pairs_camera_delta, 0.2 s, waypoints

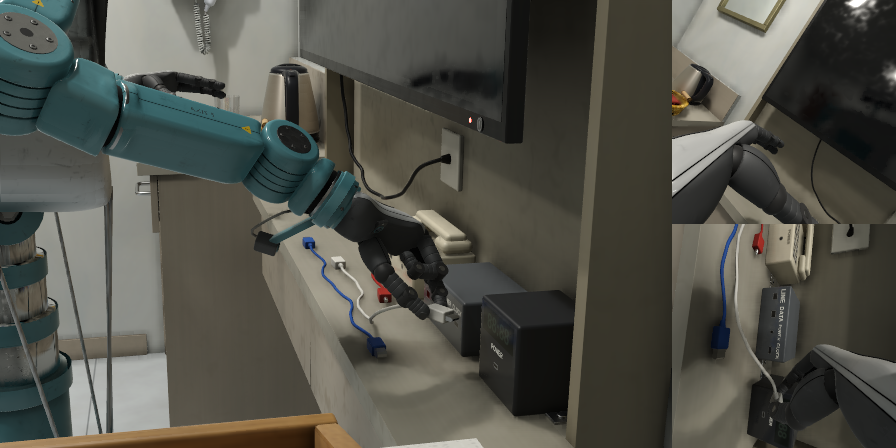R 100 86 964, 45 82 -35, 76 -15 63, 5, tips 15 33 124, 16 60 125, 6 44 64. L -243 -227 1588, 85 30 -42, -51 32 -80, 96, tips 15 12 123, 21 -106 124, 4 -106 125. Base. Camera 405, 0 -97 -25

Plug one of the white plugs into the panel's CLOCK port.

R: position x=-2 y=-3 z=+7 rotation rx=+0.5 ry=-9.2 rz=-2.4 grip=-5 thumb thumb_x=+0 thumb_y=+7 thumb_z=-2 index index_x=+1 index_y=-7 index_z=-2 middle middle_x=+0 middle_y=+1 middle_z=-2
